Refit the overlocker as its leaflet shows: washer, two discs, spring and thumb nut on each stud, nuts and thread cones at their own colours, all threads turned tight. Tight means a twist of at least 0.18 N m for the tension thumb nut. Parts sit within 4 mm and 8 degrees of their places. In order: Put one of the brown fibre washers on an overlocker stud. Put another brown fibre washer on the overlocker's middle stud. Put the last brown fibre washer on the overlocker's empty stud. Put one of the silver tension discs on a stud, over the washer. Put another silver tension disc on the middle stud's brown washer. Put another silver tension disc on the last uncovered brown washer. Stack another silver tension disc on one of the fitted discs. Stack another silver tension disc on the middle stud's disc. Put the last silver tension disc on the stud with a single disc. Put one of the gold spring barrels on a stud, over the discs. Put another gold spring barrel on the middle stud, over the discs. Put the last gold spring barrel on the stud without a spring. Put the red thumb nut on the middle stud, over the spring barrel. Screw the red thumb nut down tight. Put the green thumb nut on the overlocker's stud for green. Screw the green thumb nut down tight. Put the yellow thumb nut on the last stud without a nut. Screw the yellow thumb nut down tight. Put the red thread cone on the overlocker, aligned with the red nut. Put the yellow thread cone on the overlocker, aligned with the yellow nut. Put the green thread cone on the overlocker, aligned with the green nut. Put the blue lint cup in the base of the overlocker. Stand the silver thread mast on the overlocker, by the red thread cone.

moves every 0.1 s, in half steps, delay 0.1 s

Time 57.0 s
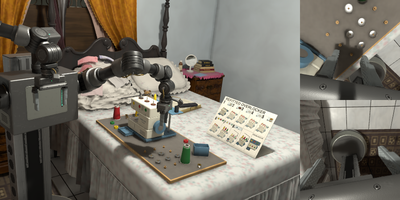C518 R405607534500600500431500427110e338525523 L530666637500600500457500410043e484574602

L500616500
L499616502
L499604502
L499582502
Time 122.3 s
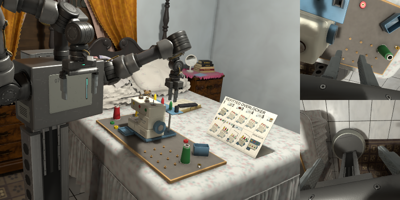C518 R444581497499600500431500427110e372498489 L543635668499600500563500423033e534541616

B511500501
B502500508
B499500520
B499500530
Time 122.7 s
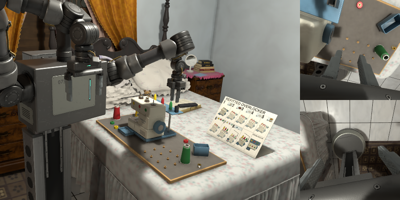C518 R449581496500600500434500425110e380498484 L543634670499600500566500425033e538541616

L497502505 B499500526
hold
L499500497
hold
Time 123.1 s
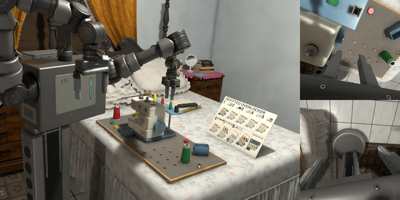C518 R453581499500600500437500422110e384498483 L538635678499600499569500428033e535541623

hold
hold
hold
hold
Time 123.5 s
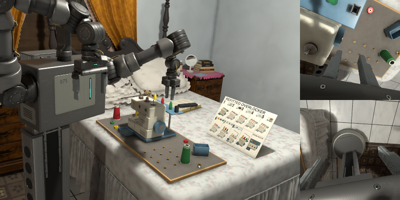C518 R453581499500600500437500422110e384498483 L538634678500600499569500428033e535541623

hold
hold
hold
hold
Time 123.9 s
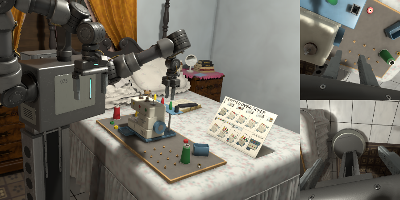C518 R453581498500600500437500422110e384498483 L538634677500600499569500428033e535541623

L511518481500504500500
L525534456500508500500
L538548434500512500500
L546554422500516500500
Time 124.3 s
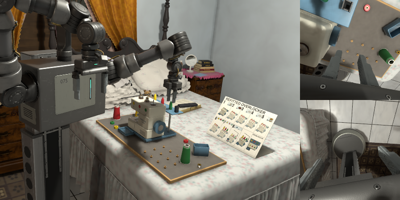C518 R453581499500600500437500422110e384498483 L542639672499600499567500426033e537543619

L549560417500516500500
L552560417500516500500
L552562417499516497500
L549560417499516497500
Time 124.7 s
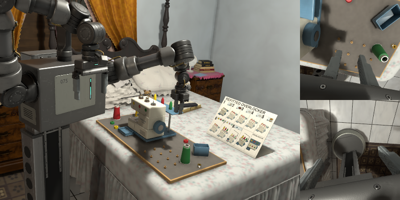C518 R453581499500600500437500422110e384498483 L552650655499600500558501419033e539551605

L549560417498516499500
L550560416500516500500
L549560417500516500500
L550560416499518497500
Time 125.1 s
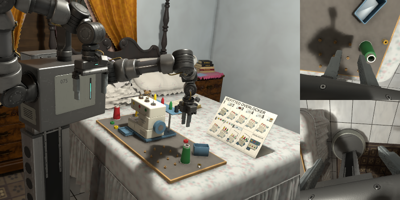C518 R453581499500600500437500422110e384498483 L563663638499600500548500412033e540560593

L551560419499518497500
L551560419498516499500e496546463
L550560416500516500500e498548472
L550562420501516498500
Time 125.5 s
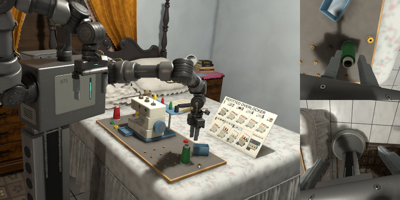C518 R453581498500600500437500422110e384498483 L574675621499600500538500407033e539569584

L541574433499518497500
L528584452498516499500
L514580476498512499500
L505566493
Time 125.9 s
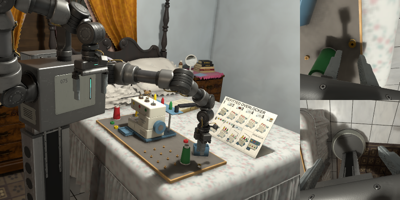C518 R453581498500600500437500422110e384498483 L581690608499600500527500404033e539581581

L498538503499502497500
hold
hold
hold
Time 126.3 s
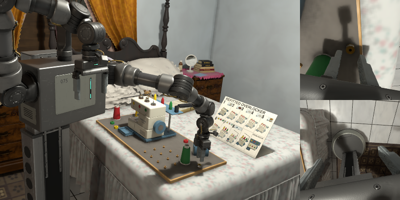C518 R453581499500600500437500422110e384498483 L582696608500600500525500403033e540588582

hold
hold
hold
L498500503
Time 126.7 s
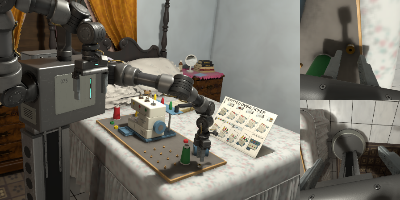C518 R453581499500600500437500422110e384498483 L582696608500600500525500403033e540588582

L495500504
hold
hold
hold
L501526498500502500500
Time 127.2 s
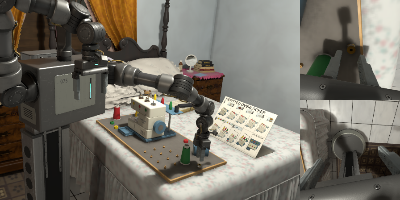C518 R453581499500600500437500422110e384498483 L581696608500600500525500403033e540588582

L502550497
L500560500
L497548501e497558508
L496528502
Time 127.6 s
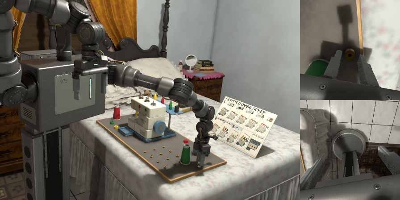C518 R453581499500600500437500422110e384498483 L582705608500600500525500403033e540597583

hold
hold
L497500501500500500467
hold
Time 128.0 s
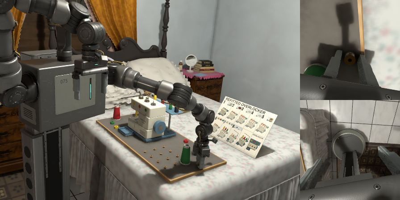C518 R453581498500600500437500422110e384498483 L582707608500600500524500403033e539599583

hold
hold
hold
hold
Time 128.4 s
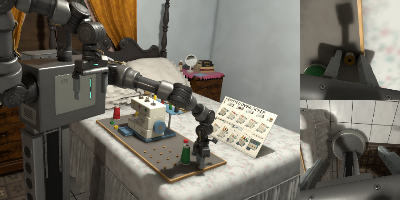C518 R453581499500600500437500422110e384498483 L582707608500600500524500403033e539599583

hold
hold
hold
L496492502
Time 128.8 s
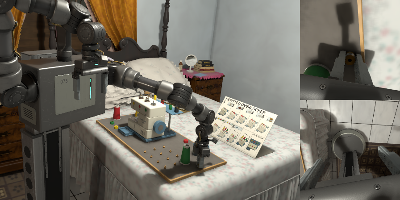C518 R453581499500600500437500422110e384498483 L582707608500600500524500403019e539599583

L496480502
L496456502
L495432504
L487410513
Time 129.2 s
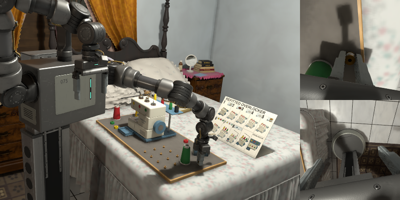C518 R453581499500600500437500422110e384498483 L582699608500600500524500403019e539593581

L476400525
R496502502 L465402541
L455412554
L445426566
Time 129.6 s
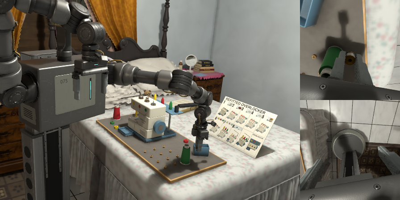C518 R453581498500600500437500422110e384498483 L577682614501600500524500403019e538581578

L439440572
L434448578
L435450581
L435452581
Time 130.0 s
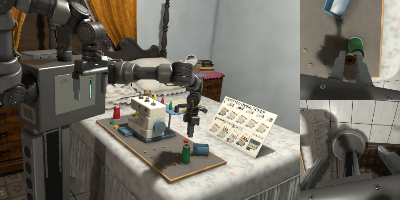C518 R453581498500600500437500422110e384498483 L564668630500600500524500403019e539571583

L433452583e509466540
L433452580
L433452580
L433452580
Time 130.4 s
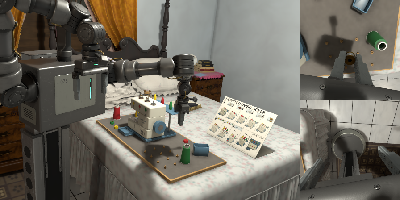C518 R453581499500600500437500422110e384498483 L553659644500600500524500403019e540565590

L435450581e503462556
L435450581e495442564
L435452581e491440566
L433452580
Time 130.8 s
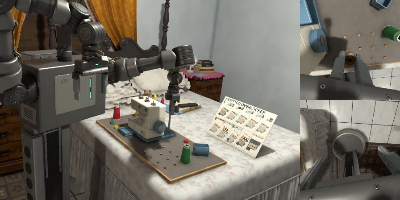C518 R453581498500600500437500422110e384498483 L538648661500600500524500403019e540552609

L433450580
L436450580
L436452580
L436454580
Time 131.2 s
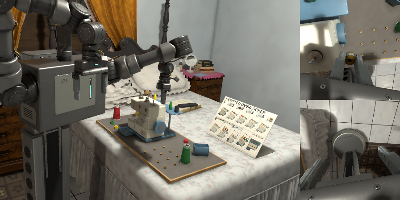C518 R453581498500600500437500422110e384498483 L525638677500600500524500403019e538545624

L436456575
L449476560
L466498542
L484508520
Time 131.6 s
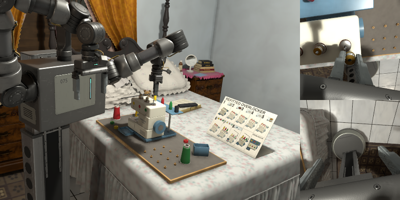C518 R453581499500600500437500422110e384498483 L515632689500600499525500403019e534542638

L494504508
hold
L497500501
hold
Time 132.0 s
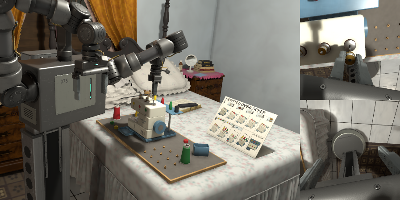C518 R453581498500600500437500422110e384498483 L515633690499600500524500403019e534543639

L497514501
L499536502
L499548502
L499548502
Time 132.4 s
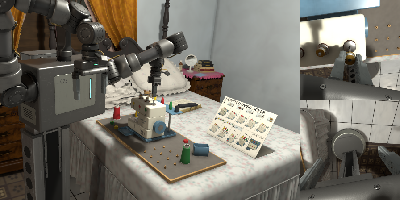C518 R453581498500600500437500422110e384498483 L515637690499600500524500403019e535545639

L499544502
L497538501
L497528501
hold
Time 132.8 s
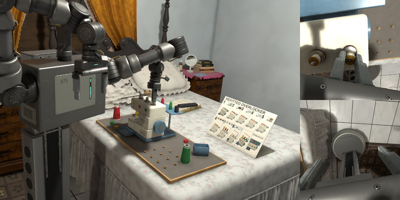C518 R453581499500600500437500422110e384498483 L515645690499600500524500403019e537551642

hold
hold
L497502501500500500514
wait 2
L499500502
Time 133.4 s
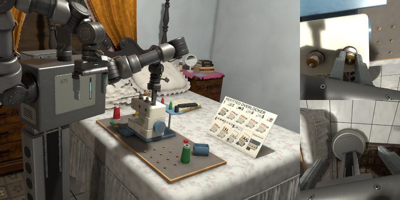C518 R453581499500600500437500422110e384498483 L515646690499600500524500403023e537551642

L498498503
L498484503
L503472502500502500511
L531468497500506500500
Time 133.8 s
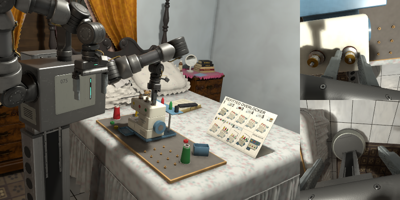C518 R453581499500600500437500422110e384498483 L515644690499600500524500403040e537549641

L565474494500512500500
L596492491498516499500
L612508489498520499500
L617518488501520498500
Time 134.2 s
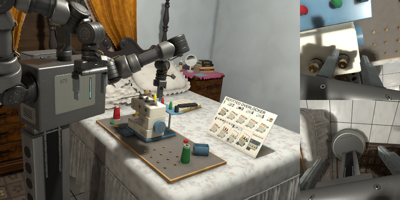C518 R453581498500600500437500422110e384498483 L529640688499600499516500401044e538548634

L620520488501522498500
L616522487501520498500
L613528488499520497500
L604550489499520497500
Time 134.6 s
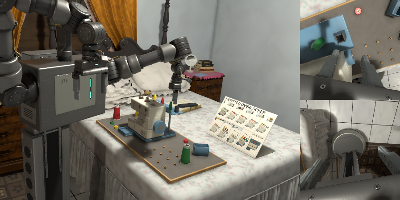C518 R453581498500600500437500422110e384498483 L550643686499600500503500400044e539551632

L592572493499516497500
L567596498500512500500
L543610498499508497500
L520618499499504497500e514578515
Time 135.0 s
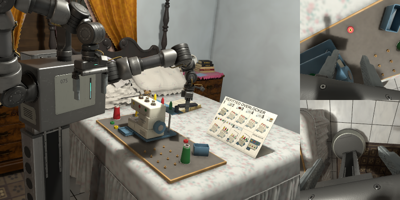C518 R453581499500600500437500422110e384498483 L570659684499600500491500400044e543565636

L506622502
L498622503
L495620504
L496600502
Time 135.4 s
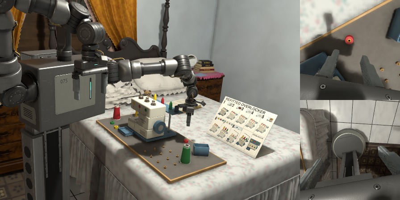C518 R453581498500600500437500422110e384498483 L572680684500600499490499401044e544577640

L496576502
L497540501
L497514501
hold
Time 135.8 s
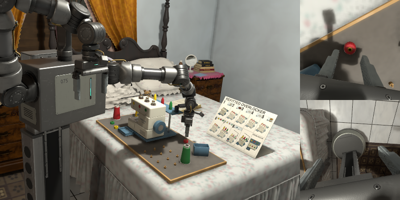C518 R453581499500600500437500422110e384498483 L572696684500600499490499401044e544589643

hold
hold
L497526501
L499552502
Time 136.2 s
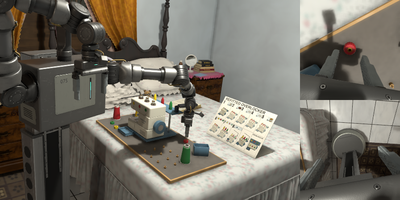C518 R453581498500600500437500422110e384498483 L572696684500600500490500401044e544589643

L498558503e493562500
L498548503500500500460e493560495
L497530501500500500460
L496512499500500500460
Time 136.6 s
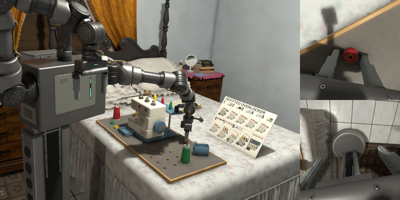C518 R453581499500600500437500422110e384498483 L572707684500600500490500401044e542601644

L497500498501500498462
hold
hold
L499500502
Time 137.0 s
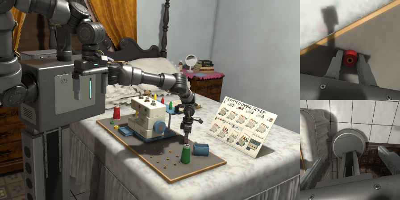C518 R453581498500600500437500422110e384498483 L572707684500600500490500401029e542601644

L499494502
L499482502e505498489
L497454501e510480478
L496426499e515458471
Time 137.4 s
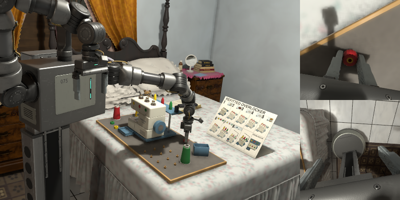C518 R453581499500600500437500422110e384498483 L572706684501600500490500401029e543600643

L497402501
L498392499499500502500
L496384499
L494384501499498502500e501414481
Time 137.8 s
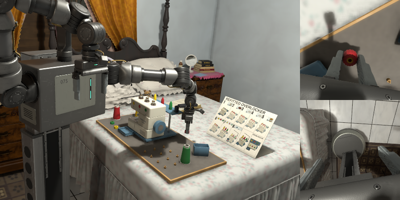C518 R453581498500600500437500422110e384498483 L572688684501600500490500401029e545588638

L491386503499492502500e496412481
L485386504499486502500e491412484
L474386509500472500500e488416482
L462392513500458500500
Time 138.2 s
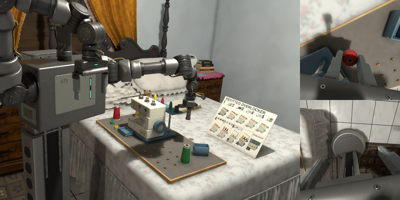C518 R453581499500600500437500422110e384498483 L571664684500600500495500400029e544570635

L447404517499438502500
L432420521499422502500
L424444523499414502500
L423464525499410502500
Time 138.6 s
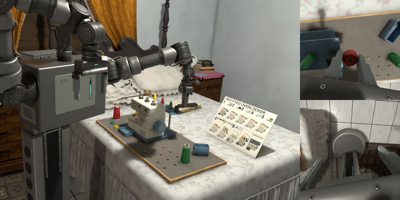C518 R453581498500600500437500422110e384498483 L560643688501600500541500409029e539551634

L423478525499408502500
L424482526501408503500
L425482524499410502500
L423482525499410502500
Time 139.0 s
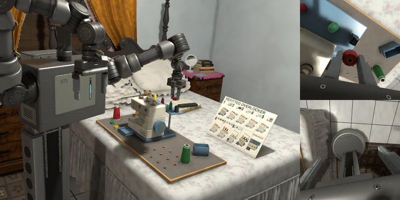C518 R453581499500600500437500422110e384498483 L545638693500600500588500452029e535544638

L423482525500410500500
L423482525502410501500
L424482526499410502500
L424482526499408502500
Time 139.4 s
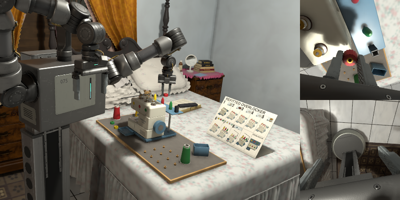C518 R453581499500600500437500422110e384498483 L530634697501600500599499513029e530538643

L424482526499410502500
L423480525500408500500
L424480523500410500500
L428484524500414500500
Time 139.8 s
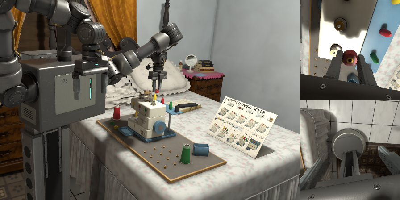C518 R453581499500600500437500422110e384498483 L515630702501600500572499570029e525534649

L443498519499432502500
L462514513499454502500
L480516508499478502500
L492508504502492501500
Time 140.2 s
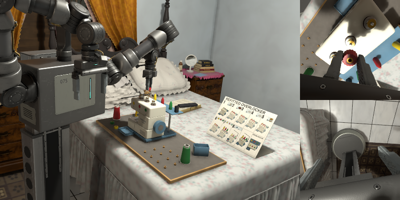C518 R453581498500600500437500422110e384498483 L505629704500600500538500592029e522533654

hold
hold
hold
L496512502
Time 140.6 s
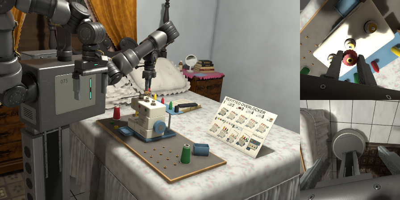C518 R453581498500600500437500422110e384498483 L504630705499600501535500594029e523533654

L496526502
L496542502
L498550503
L499544502
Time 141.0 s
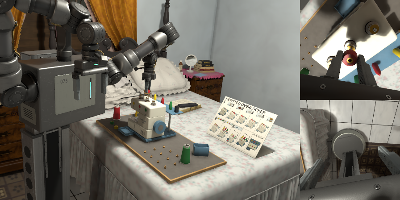C518 R453581498500600500437500422110e384498483 L504636705499600500535500594029e524537657

L499532502
L497518501
hold
hold
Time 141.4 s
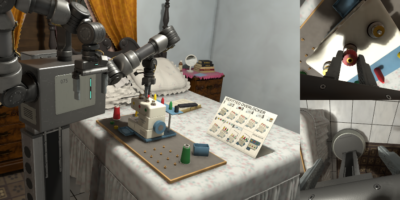C518 R453581499500600500437500422110e384498483 L504641705500600501535500594029e525540658

L496500502500548500500
L496502502500596500500
L496502502500622500500
L496502502500626500500
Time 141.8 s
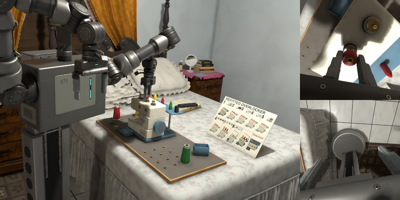C518 R453581499500600500437500422110e384498483 L504641705500600501562499579029e526541658

L496502502500626500500
L497502501500628500500e514506480
L497502501500626500500
L497502501501626498500
